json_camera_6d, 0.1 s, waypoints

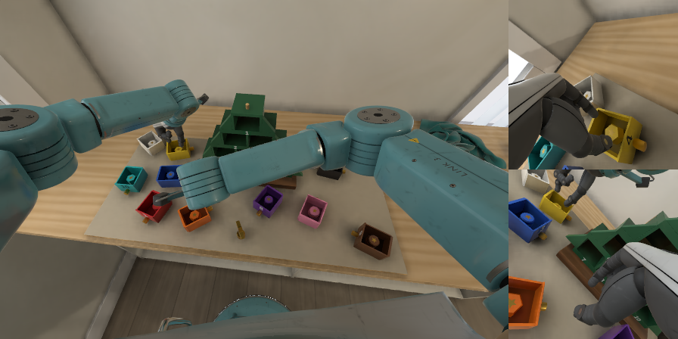R -93 50 527, 0 59 81, -2 -81 59, 20, tips 15 22 125, 16 71 126, 7 43 74. L -264 -93 664, 0 59 81, 92 31 -23, 20, tips 15 -23 125, 15 -71 126, 6 -44 71. Base. Camera 1314, 0 -59 -81
{"right": {"position": [-0.093, 0.050, 0.527], "rotation": [-1.000, 0.015, -0.007, -0.016, -0.810, 0.586], "gripper": 0.020, "thumb": [0.015, 0.022, 0.125], "index": [0.016, 0.071, 0.126], "middle": [0.007, 0.043, 0.074]}, "left": {"position": [-0.264, -0.093, 0.664], "rotation": [0.387, -0.746, 0.542, 0.922, 0.310, -0.232], "gripper": 0.020, "thumb": [0.015, -0.023, 0.125], "index": [0.015, -0.071, 0.126], "middle": [0.006, -0.044, 0.071]}, "base": [0.000, 0.000, 0.000]}

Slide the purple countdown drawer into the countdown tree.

{"right": {"position": [-0.093, 0.050, 0.528], "rotation": [-1.000, 0.015, -0.007, -0.016, -0.810, 0.586], "gripper": 0.021, "thumb": [0.015, 0.022, 0.125], "index": [0.016, 0.071, 0.126], "middle": [0.007, 0.043, 0.074]}, "left": {"position": [-0.264, -0.094, 0.664], "rotation": [0.395, -0.743, 0.540, 0.918, 0.317, -0.237], "gripper": 0.020, "thumb": [0.015, -0.022, 0.125], "index": [0.015, -0.071, 0.126], "middle": [0.006, -0.044, 0.074]}, "base": [0.000, 0.000, 0.000]}
